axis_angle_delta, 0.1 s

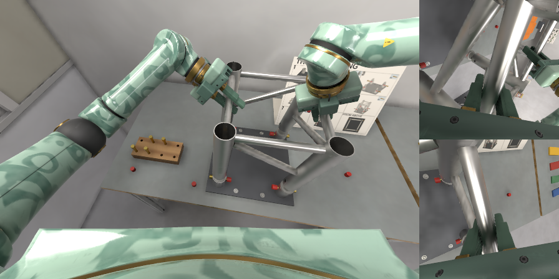R 408 -302 307, 8 -49 -87, -14 -87 47, 20. L 437 -75 312, -31 -77 -55, -9 -56 83, 19. Base. Head 0 57. Camera 119 0 635, 54 0 -84, 0 -100 0

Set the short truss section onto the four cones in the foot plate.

right position: -0.1 0.1 -1.2; rotation: 0.30 0.09 0.95 0.4; gripper: 0.0
left position: 0.0 0.1 -1.2; rotation: 0.06 -0.85 -0.52 0.1; gripper: 0.0
base: 0.0 0.0 0.0
